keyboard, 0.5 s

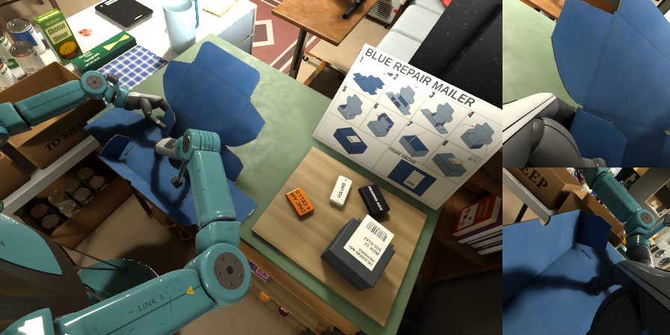R -160 704 400, -2 100 2, -80 -3 60, 96, tips 15 -10 123, 21 106 124, 4 106 125. L -190 689 539, 67 30 -68, -57 -38 -73, 30, tips 15 -25 124, 21 -73 126, 4 -67 125. Base. Camera 720, 8 86 50, 100 -9 0

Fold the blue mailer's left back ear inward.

R> x10 L> d2 f2 s1 x11 thumb 0 -7 -1 index 0 5 -1 middle 0 0 -1
